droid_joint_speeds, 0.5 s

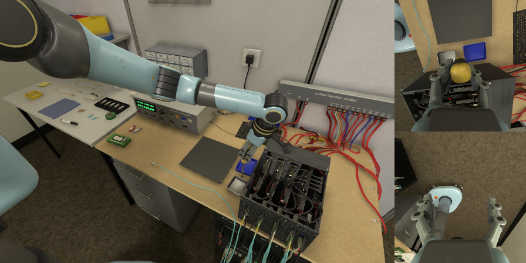R joints 29 0 82 0 -113 0, 507 -241 942, -6 0 -100, 0 -100 0, 104. L joints 4 52 74 46 -96 155, 313 615 893, -23 5 -97, 21 98 0, 32. Torso joints 579. Camera 423 132 1419, -42 63 -65, 86 51 -6

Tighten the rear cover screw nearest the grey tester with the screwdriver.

[0.00, 0.00, -0.01, -0.01, 0.00, 0.00, 0.00, -0.30, 0.21, 0.17, 0.37, 0.41, 0.12, 1.00, 0.000]
